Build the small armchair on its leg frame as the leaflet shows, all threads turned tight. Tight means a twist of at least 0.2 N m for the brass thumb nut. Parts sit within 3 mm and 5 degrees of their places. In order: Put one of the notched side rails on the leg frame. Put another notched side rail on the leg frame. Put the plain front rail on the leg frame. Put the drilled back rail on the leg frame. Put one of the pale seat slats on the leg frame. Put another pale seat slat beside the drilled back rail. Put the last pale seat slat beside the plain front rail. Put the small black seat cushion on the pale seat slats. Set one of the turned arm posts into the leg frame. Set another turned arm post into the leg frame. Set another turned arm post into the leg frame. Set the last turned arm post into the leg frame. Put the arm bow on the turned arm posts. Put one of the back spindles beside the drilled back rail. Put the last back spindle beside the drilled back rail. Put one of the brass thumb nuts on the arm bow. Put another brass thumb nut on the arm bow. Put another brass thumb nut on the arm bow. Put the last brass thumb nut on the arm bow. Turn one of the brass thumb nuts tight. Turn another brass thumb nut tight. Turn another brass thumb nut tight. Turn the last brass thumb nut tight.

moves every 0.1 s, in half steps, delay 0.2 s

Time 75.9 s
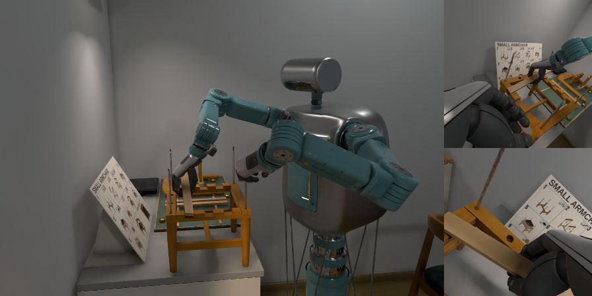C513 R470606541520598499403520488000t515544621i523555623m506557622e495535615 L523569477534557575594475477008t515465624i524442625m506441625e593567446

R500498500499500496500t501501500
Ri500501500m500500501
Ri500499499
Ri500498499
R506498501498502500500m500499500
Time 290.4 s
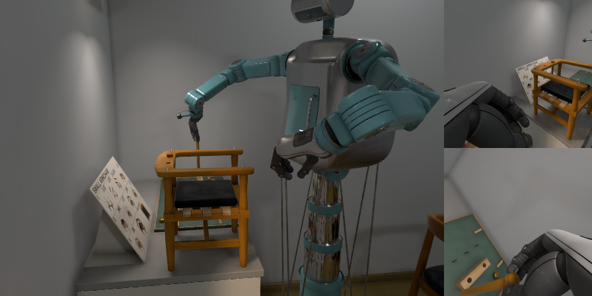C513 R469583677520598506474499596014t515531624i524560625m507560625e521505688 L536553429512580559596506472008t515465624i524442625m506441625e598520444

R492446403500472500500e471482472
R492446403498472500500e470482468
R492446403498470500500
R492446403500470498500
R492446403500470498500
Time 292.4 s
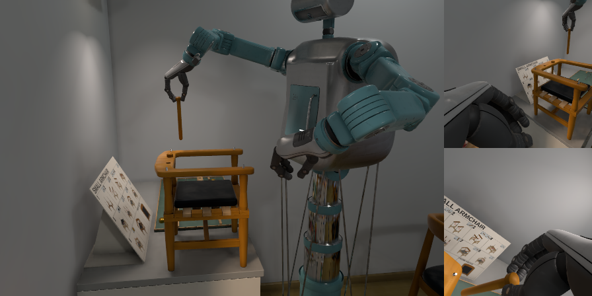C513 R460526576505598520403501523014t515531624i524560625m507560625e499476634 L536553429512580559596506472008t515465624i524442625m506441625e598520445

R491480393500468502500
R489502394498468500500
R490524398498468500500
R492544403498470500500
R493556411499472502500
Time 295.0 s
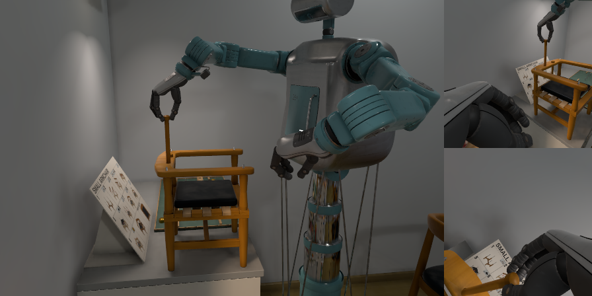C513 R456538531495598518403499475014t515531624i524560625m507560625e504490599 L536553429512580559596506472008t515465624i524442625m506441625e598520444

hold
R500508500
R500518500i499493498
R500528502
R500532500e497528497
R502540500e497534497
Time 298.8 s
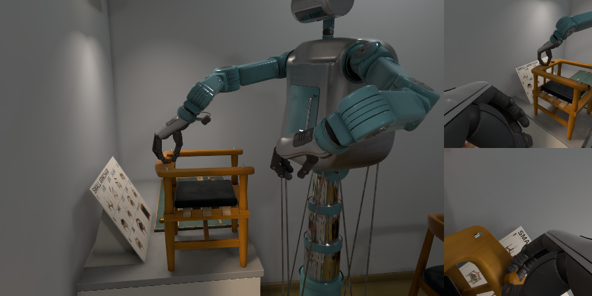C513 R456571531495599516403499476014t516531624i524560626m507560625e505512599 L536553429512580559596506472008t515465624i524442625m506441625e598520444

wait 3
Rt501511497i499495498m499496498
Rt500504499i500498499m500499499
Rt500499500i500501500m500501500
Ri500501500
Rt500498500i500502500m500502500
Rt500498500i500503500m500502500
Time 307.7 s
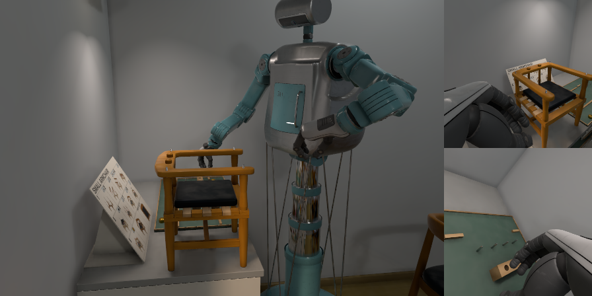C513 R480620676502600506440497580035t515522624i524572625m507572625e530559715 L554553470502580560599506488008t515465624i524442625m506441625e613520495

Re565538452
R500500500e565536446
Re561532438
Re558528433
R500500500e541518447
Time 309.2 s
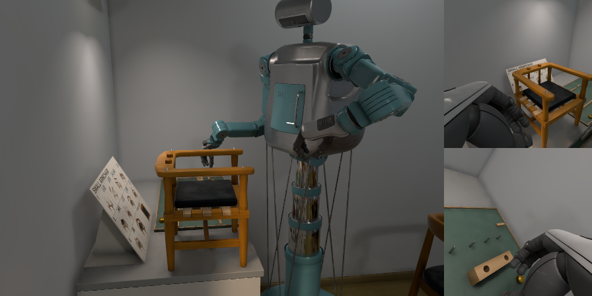C513 R482620692502600504452497588035t515522624i524572625m507572625e560571700 L554553470502580560599506488008t515465624i524442625m506441625e613520495

R515548599499532502500
R512568586499532502500
R511580571499530502500
R507576548498526500500
R505564530498518500500
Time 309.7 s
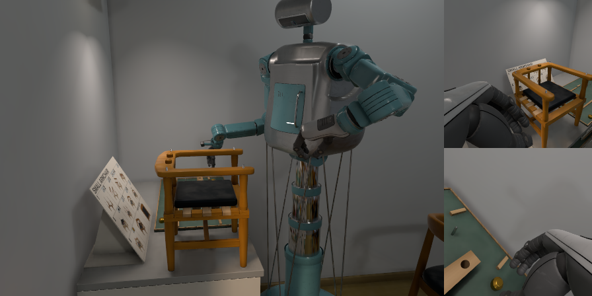C513 R486631719501600501479499598035t515522624i524572625m507572625e563569705 L554553470502580561599506488008t515465624i524442625m506441625e613520495

R501536512500510502500
R501512504
hold
hold
R500516498
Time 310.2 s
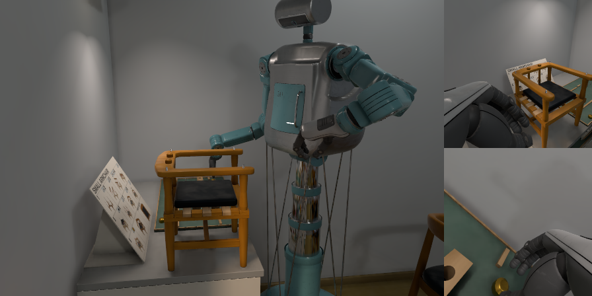C513 R487644727500600500493500600035t515522624i524572625m507572625e558570702 L554553470502580560599506488008t515465624i524442625m506441625e613520495

R499530496
R499536496500498498500
R498532499
R498520500
R500506500
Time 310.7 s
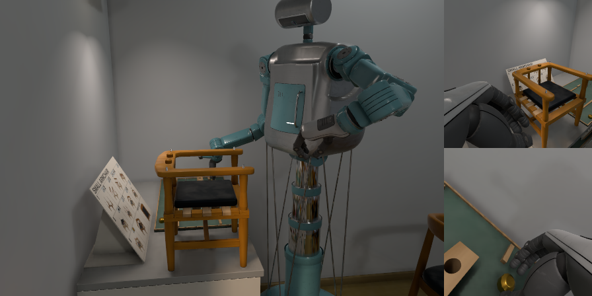C513 R487649726500600500492500600035t515522624i524572625m507572625e556571701 L554553470502580560599506488008t515465624i524442625m506441625e613520495

hold
Rt500504500i500497500m500497500
Rt500506500i500495500m500495500
Ri500495500m500495500
Rt500505500i500495500m500495500
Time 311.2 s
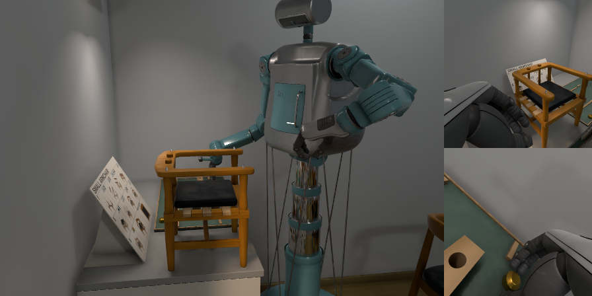C513 R487651726500600500492500600034t515522624i524571625m507571625e555571700 L554553470502580560599506488008t515465624i524442625m506441625e613520495

Rt500505500i500495500m500495500
Ri500495500m500495500
Rt500505500i500494500m500494500
Rt500503499i500499499m500498499
Rt501509498i499497499m500497498
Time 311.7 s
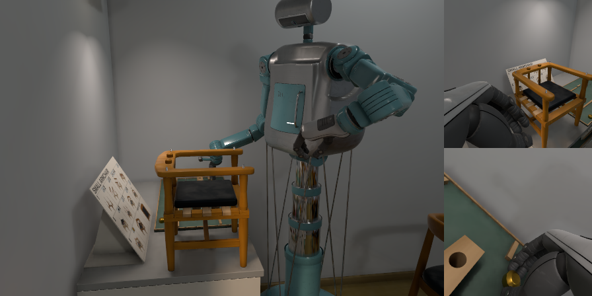C513 R487651726500600500492500600021t515528625i524564626m507564626e555571700 L554553470502580561599506488008t515465624i524442625m506441625e613520495

Rt501514496i499496498m499495497
Rt501515495i499494498
Rt501515496i499493498m500493498
Rt501514496
hold
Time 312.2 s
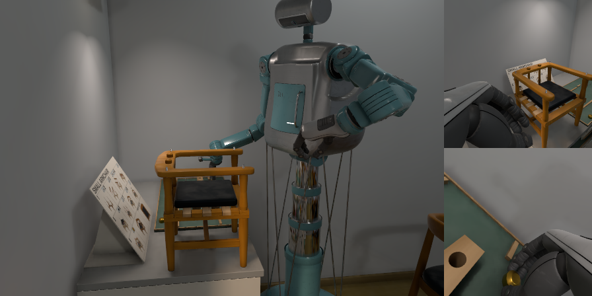C513 R487651726500600500492500600018t515529624i524563625m506563625e555571700 L554553470502580561599506488008t515465624i524442625m506441625e613520495

hold
hold
R498476500e509496512
R499450494e519494518
R494432475500492500500
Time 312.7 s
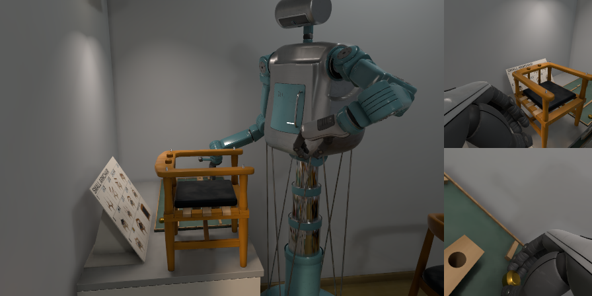C513 R487651726501600500492500600018t515530624i524562625m507563626e555571700 L554553470502580560599506488008t515465624i524442625m506441625e613520495

R490430451500486500500
R485432428500480500500
R479436412500476500500
R478440407500472500500
R477440405500472500500
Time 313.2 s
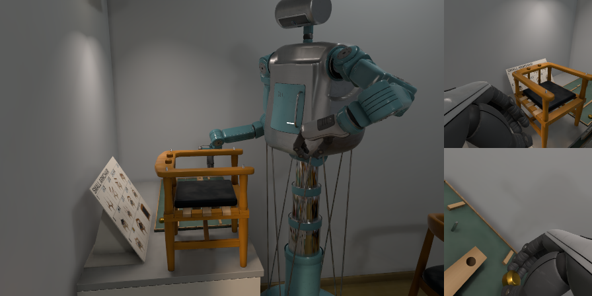C513 R485633714500600500481500598018t515530624i524562625m507563626e560570702 L554553470502580560599506488008t515465624i524442625m506441625e613520495

R477440405500472500500e483504488
R478440407500472500500
R478440407500472498500
R479440404498472499500
R479438404498470500500
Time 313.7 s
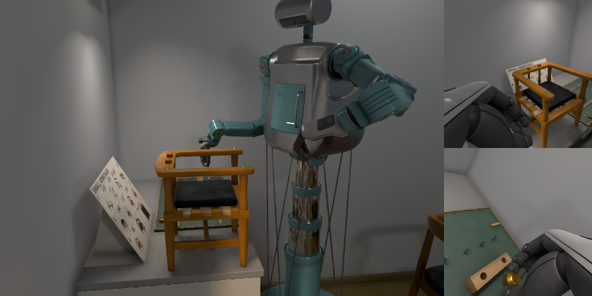C513 R479618690500600501457499590018t515530624i524562625m507563626e558572698 L554553470502580560599506488008t515465624i524442625m506441625e613520495

R478438407500470500500
R478440407500470500500e448502469
R478440407500472500500e445498466
R478440407500472500500
R478438407500470498500
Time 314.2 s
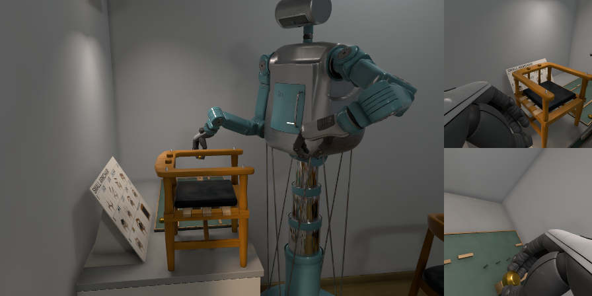C513 R473602665500600501434499575018t515530624i524562625m507563626e547573690 L554553470502580560599506488008t515465624i524442625m506441625e613520495

R480440406500470498500
R480440406498470500500
R477440405498472500500
R477438405500472500500m499492496e454480427
R480438406500472500500e463476420
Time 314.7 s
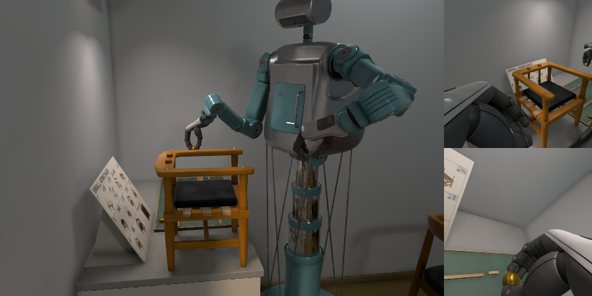C513 R468586640500600501417499555018t515530624i524562625m507563626e533571677 L554553470502580560599506488008t515465624i524442625m506441625e613520495

R480440406500470500500e465472422
R479440404498470500500e463464429
R477442403498472500500e458458436
R477446401498472500500e449448448
R478454398500470500500e443444460
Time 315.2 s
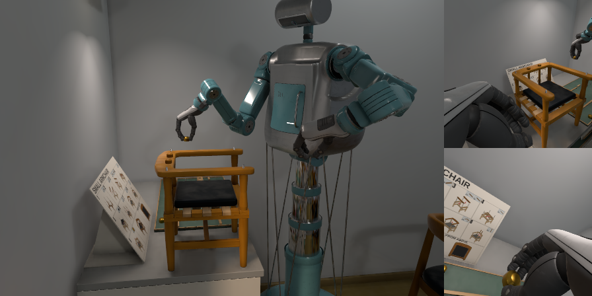C513 R462570615500600501405500532018t515529624i524562625m506562625e522564657 L554553470502580560599506488008t515465624i524442625m506441625e613520495

R478466396500470500500e441438467
R475478395498470500500e444434470
R475500393498472500500e453436474
R476520399498474499500e463440474
R482536422498480499500e477458481
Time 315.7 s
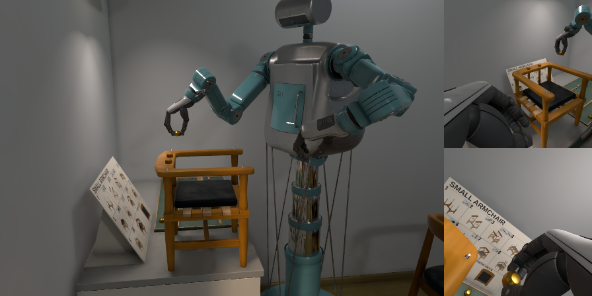C513 R456560587499600501400499506018t515529624i524562625m506562625e508548646 L554553470502580560599506488008t515465624i524442625m506441625e613520495

R488538449498486500500e488476491
R494526477e496492499
hold
R500502500
R500502500498500499500
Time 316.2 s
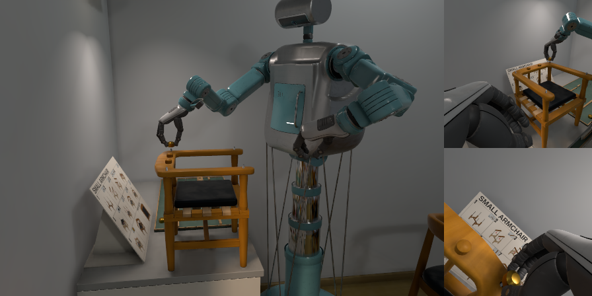C513 R453567573499600502400499493018t515529624i524562625m506562625e502538641 L554553470502580560599506488008t515465624i524442625m506441625e613520495

hold
Rt500513496m500493497
R502502500
R505504497
R505506497
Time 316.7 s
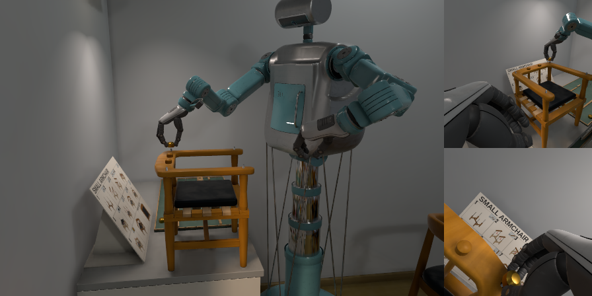C513 R453567573500600500400500493018t515529624i524562625m506562625e502538641 L554553470502580560599506488008t515465624i524442625m506441625e613520495

R502508500
R500508500
R500510500
hold
hold
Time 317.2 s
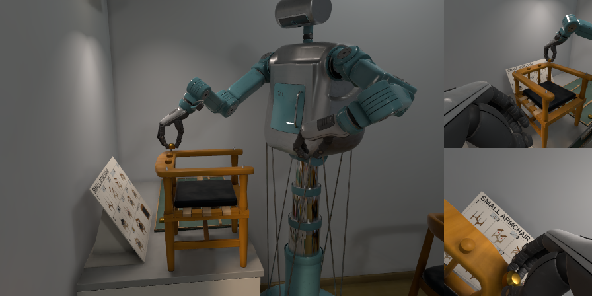C513 R453569572500600500400500493018t515529624i524562625m507562625e503539641 L554553470502580560599506488008t515465624i524442625m506441625e613520495

R500506500
R500506500500500498500
hold
hold
R498504500
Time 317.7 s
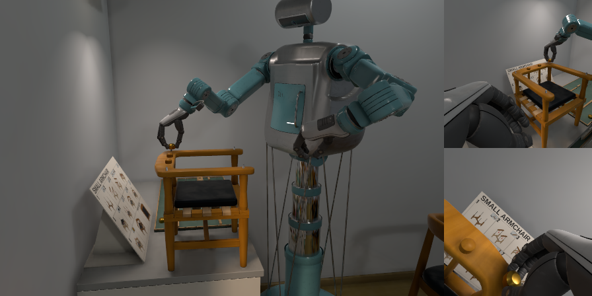C513 R453569572500600500400500493018t515529624i524561625m507562625e503539641 L554553470502580560599506488008t515465624i524442625m506441625e613520495

R496502499e493490504
R497502497e489488505
R499502496e492490502
R503502497e496498501
R506502499
